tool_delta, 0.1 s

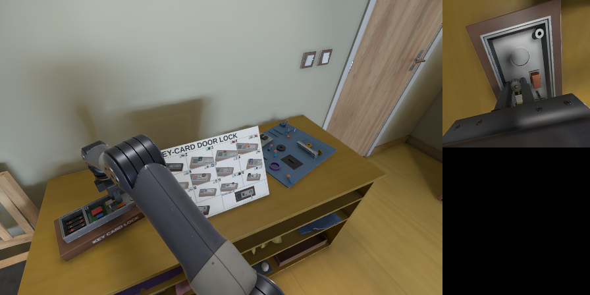R -401 668 504, 0 100 -1, 66 -1 -75, 21. Base. Camera 734, 0 64 77, 100 0 0

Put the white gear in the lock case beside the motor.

R500500504500500500492 B500500500
